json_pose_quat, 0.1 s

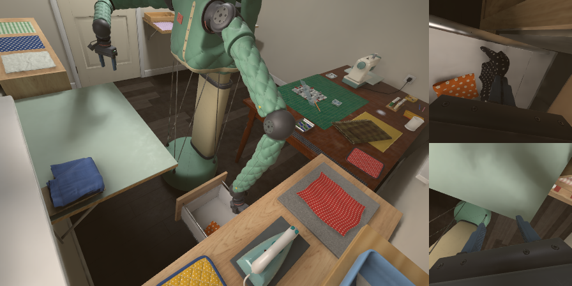R 494 -252 1011, -1 0 -100, 58 -81 0, 66. L 199 793 512, -1 49 -87, -1 87 49, 3. Base. Camera 837 1038 1663, -53 -50 -69, -78 61 16
{"right": {"position": [0.494, -0.252, 1.011], "rotation": [0.001, -0.953, -0.304, 0.004], "gripper": 0.066}, "left": {"position": [0.199, 0.793, 0.512], "rotation": [0.004, 0.004, -0.967, -0.255], "gripper": 0.003}, "base": [0.000, 0.000, 0.000]}

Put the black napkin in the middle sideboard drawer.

{"left": {"position": [0.200, 0.800, 0.504], "rotation": [0.004, 0.005, -0.967, -0.256], "gripper": 0.000}}
